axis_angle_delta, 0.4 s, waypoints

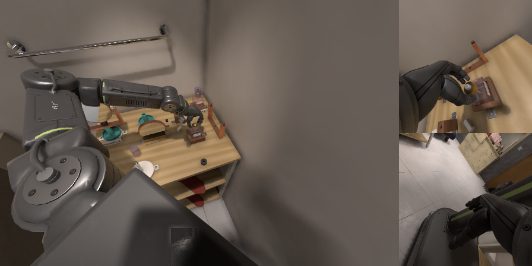R -6 -240 553, -3 13 -99, -93 35 7, 81, tips 13 -10 103, 18 89 104, 3 90 105, -11 90 102, -24 88 86. L 468 321 863, -2 0 -100, -94 35 2, 34, tips 13 -16 105, 20 -63 106, 5 -63 105, -8 -34 55, -18 -32 49. Base. Head 35 51. Camera 113 44 1362, 51 36 -78, 57 -82 0

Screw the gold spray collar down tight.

right position: 0.0 0.0 0.0
left position: 0.3 0.1 0.1; rotation: 0.01 -0.01 1.00 53.6; gripper: 3.4; thumb: 0.0 0.0 0.0; index: 0.0 0.1 0.0; middle: 0.0 0.0 0.0; ring: 0.0 0.0 0.0; little: 0.0 0.0 0.0
base: 0.0 0.0 0.0
head: -0.2 0.0
